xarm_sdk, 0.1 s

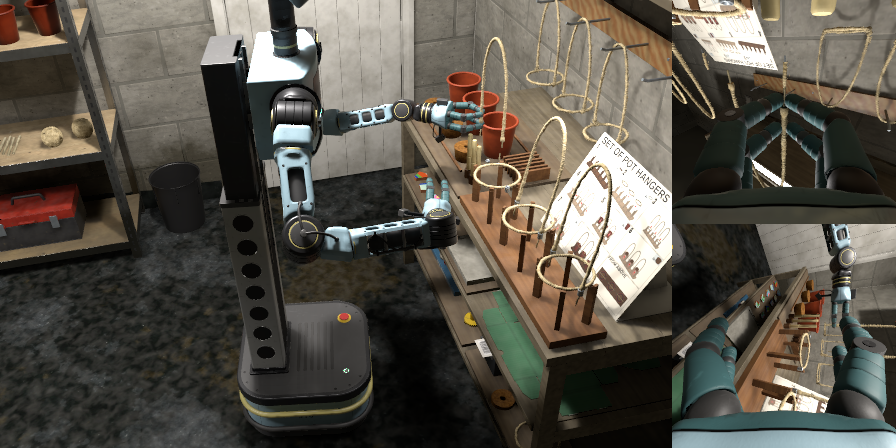R 391 -215 927, 4 92 -39, 20 37 91, 112, tips 19 -66 131, 19 66 131, -19 66 131, -19 -66 131. L 566 129 986, 92 -39 1, 39 92 0, 0, tips 18 8 131, 19 -8 131, -19 -10 131, -19 10 130. Base. Camera 192 -1638 1931, -3 81 -59, 100 -2 -7
right.set_servo_cartesian([390.8, -214.8, 927.3, 113.1, -10.0, 173.5])
right.set_gripper_position(850)
right.move_thumb(18.6, -66.0, 131.1)
right.move_index(18.6, 65.8, 131.2)
right.move_middle(-18.6, 65.9, 131.1)
right.move_ring(-18.6, -65.9, 131.1)
left.set_servo_cartesian([565.9, 129.0, 985.7, 19.4, 89.3, -3.8])
left.set_gripper_position(1)
left.move_thumb(18.1, 8.2, 130.5)
left.move_index(18.6, -8.1, 131.0)
left.move_middle(-18.6, -9.6, 130.6)
left.move_ring(-18.6, 10.1, 130.3)
base.move(0.0, 0.0, 0.0)

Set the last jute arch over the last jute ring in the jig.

right.set_servo_cartesian([391.4, -218.5, 926.2, 112.8, -10.0, 173.5])
right.move_thumb(18.6, -65.8, 131.2)
right.move_index(18.6, 65.7, 131.2)
right.move_middle(-18.6, 65.7, 131.2)
right.move_ring(-18.6, -65.7, 131.2)
left.set_servo_cartesian([566.6, 125.2, 986.0, 36.5, 89.4, 13.5])
left.set_gripper_position(0)
left.move_thumb(18.1, 6.4, 129.9)
left.move_index(18.6, -4.1, 129.4)
left.move_middle(-18.6, -5.8, 129.1)
left.move_ring(-18.6, 6.9, 129.1)
base.move(7.8, -41.1, 0.1)
